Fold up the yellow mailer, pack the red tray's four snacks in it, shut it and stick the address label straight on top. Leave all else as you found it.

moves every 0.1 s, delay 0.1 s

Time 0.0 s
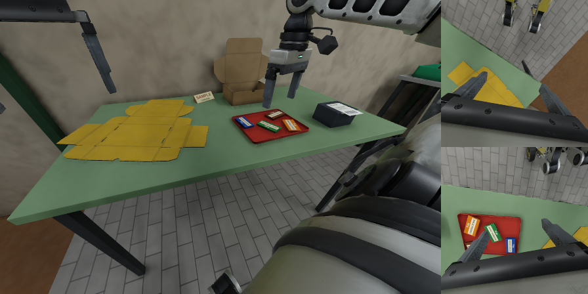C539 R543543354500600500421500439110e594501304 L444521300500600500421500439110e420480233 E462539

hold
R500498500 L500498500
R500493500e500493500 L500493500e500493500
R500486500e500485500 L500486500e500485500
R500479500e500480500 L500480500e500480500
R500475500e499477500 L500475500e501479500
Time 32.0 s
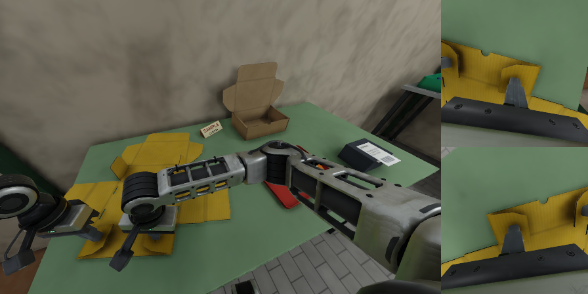C542 R456613285483599500401483497000e534564306 L416612284517599500402517497000e371546223 E488541

R519461498500500493500 L483464508500500506500
R519470499500500492500 L483472509499500506500e499493505
R516479499500500493500 L486480508499500505500e500493508
R510489499 L491490505500500504500e500497504
hold
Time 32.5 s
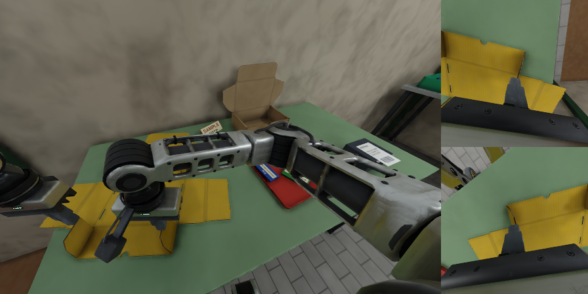C542 R464596284494600500400494498000e534555310 L408596288508600500400508497000e370541224 E488541

R500500500
hold
L501500500
hold
R500500495498499499500 L499500509500500500540
R501499486493499498500 L496501526500500501540
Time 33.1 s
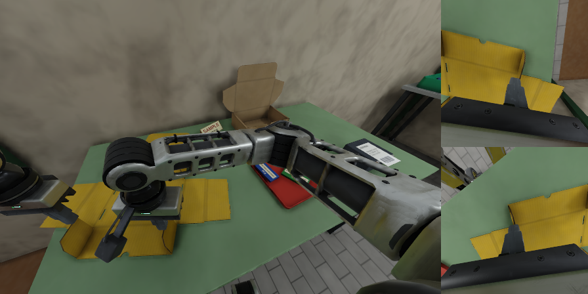C542 R465596284495600500400495498000e534554310 L408596288507600500400507497000e370541224 E488541

R501499481489500497500 L495504539500500502540
R501499480488500497500 L495508543500500503540
R502502479488499497500 L495518539500499503540
R502507480489499498500 L496531530500499503530
R501515486492500498500 L497540520500500503500
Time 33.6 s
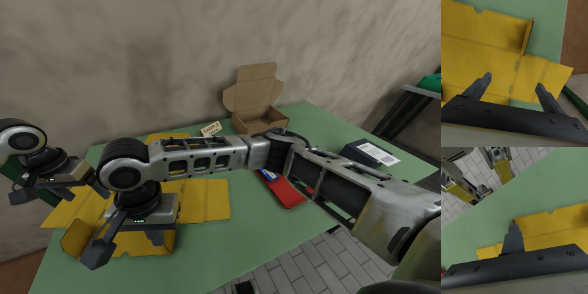C542 R465596274500598481400499497000e532558308 L405600307504600500400504496095e374547241 E488541

R500523495 L498543511
R500524500500500500500 L499540505e505511505
R501521501 L499533502501500501500
R500514501 L499521500
R499507502 L500517499
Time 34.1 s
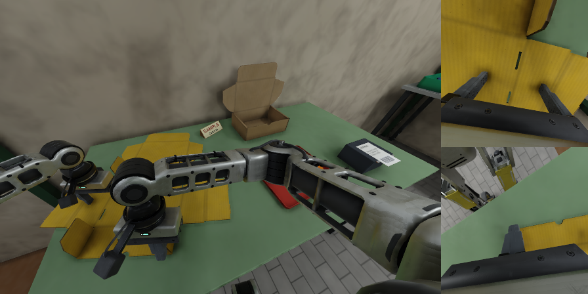C542 R466606271501597475400500497000e533565306 L404619313500600500400500496109e378554247 E488541

L500517499
hold
R499500501
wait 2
R498500503
hold
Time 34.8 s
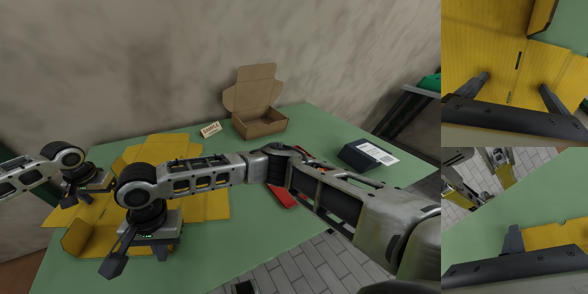C542 R465608271501597475400500497000e533565306 L404619314500600501400500496109e378554247 E488541

R498501502
hold
hold
R498497509502500500500
R498492516504500500500
R498488519504500500500
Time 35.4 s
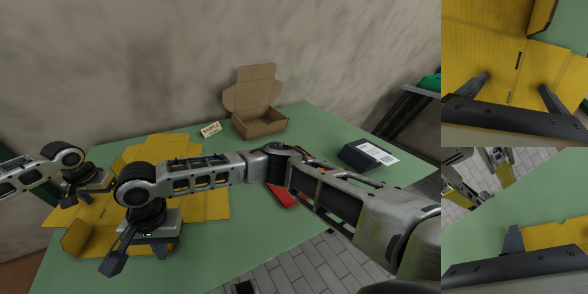C542 R465607273501597476400500497000e533565306 L404619314500600501400500496109e378554247 E488541

R499485520505500500500
R499486523506501500500
R498488526506501500500
R499494529507501499500
R499497531508500499500
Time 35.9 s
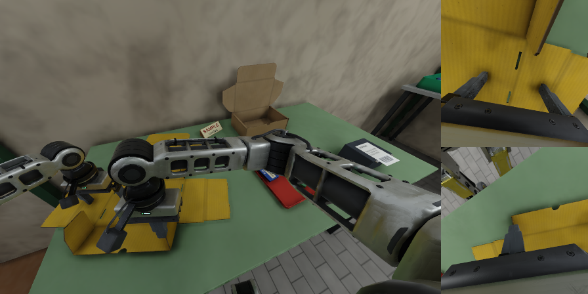C542 R464599282500599485400499496000e533558309 L404619314500600501400500496109e378554248 E488541

R499501530507500499500
R499504529505501499500
R499507528e505494503
R498509526
R499511522500500500500
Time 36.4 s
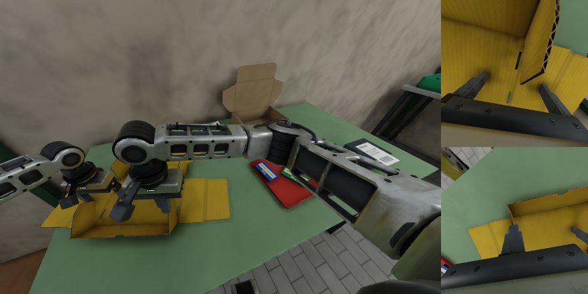C542 R464597296500600495400500497000e534553311 L404619314500600501400500496109e378554247 E488541

R499512519
R499513516
R499513513 L500515500
R500512508 L500505500
L500494498
